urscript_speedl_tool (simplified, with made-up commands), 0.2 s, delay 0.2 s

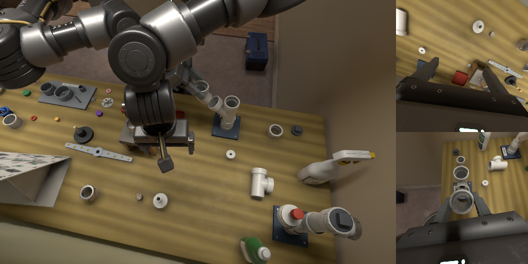R 7 509 407, 68 72 -14, -8 -12 -99, 49. L -79 492 197, 0 100 0, -100 0 1, 104. Base. Camera 723, -1 89 45, 100 1 0

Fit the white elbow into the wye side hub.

right: speedl(in_tool([0.002, 0.000, 0.008, 0.00, 0.06, 0.16]), a=5)
right: rq_move(169)
left: speedl(in_tool([0.000, 0.000, 0.000, 0.00, 0.00, 0.00]), a=5)
left: rq_move(14)
set_base([0.000, 0.000, 0.00])
